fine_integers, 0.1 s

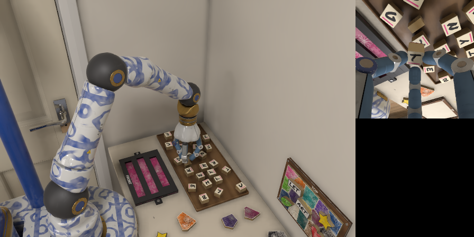R 440 201 87, -6 -12 -99, 57 -82 6, 19, tips 0 -19 146, 17 11 146, -11 7 144. Camera 203 -620 934, 19 76 -62, 97 -25 -1
44027,20123,8663,29078,8975,-1445,1903,0,-1922,14644,1686,1058,14624,-1146,696,14423

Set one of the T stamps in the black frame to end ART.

38961,18397,8506,30355,2666,-2375,423,0,-1518,14527,1337,515,14416,-1133,695,14426
